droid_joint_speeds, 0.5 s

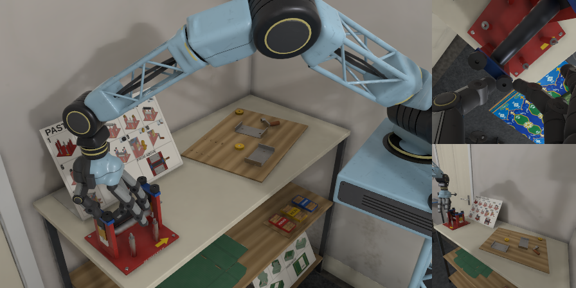R joints -63 54 -33 80 32 56 168, 638 541 1019, 0 0 -100, -82 -58 0, 26, tips 0 -25 176, 30 95 176, 0 24 178, -30 99 175. Torso joints 614. Camera -66 1014 1707, 51 -68 -52, -80 -60 -1

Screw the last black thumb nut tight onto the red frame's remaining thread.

[0.10, -0.06, 0.19, 0.00, -0.19, -0.04, -0.73, 0.79, 0.000, 0.000, 0.000, 0.000, 0.048, -0.029, 0.000, 0.003, 0.000, 0.000, 0.038, -0.024, 0.000]
